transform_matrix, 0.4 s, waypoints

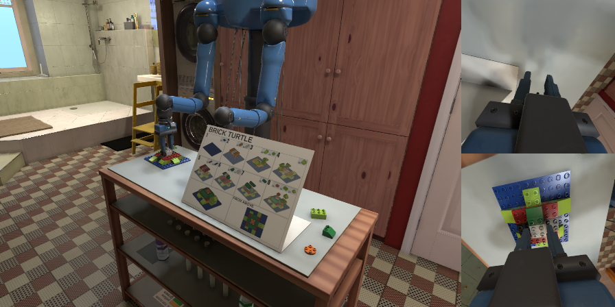R 480 -114 77, 0 0 -100, -100 8 0, 35. L 461 241 65, 0 0 -100, -100 -6 0, 31. Base. Camera 1271 968 554, -71 -60 -36, -65 76 0
right matrix: -0.080 -0.997 0.005 0.480 -0.997 0.080 -0.002 -0.114 0.002 -0.005 -1.000 0.077; gripper: 0.035
left matrix: 0.063 -0.998 0.004 0.461 -0.998 -0.063 0.001 0.241 0.000 -0.004 -1.000 0.065; gripper: 0.031
base: 0.000 0.000 0.000

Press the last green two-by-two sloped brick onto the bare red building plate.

right matrix: 0.356 -0.934 0.006 0.452 -0.934 -0.356 0.000 -0.163 0.002 -0.005 -1.000 0.091; gripper: 0.063
left matrix: 0.063 -0.998 0.004 0.460 -0.998 -0.063 0.001 0.241 0.000 -0.004 -1.000 0.065
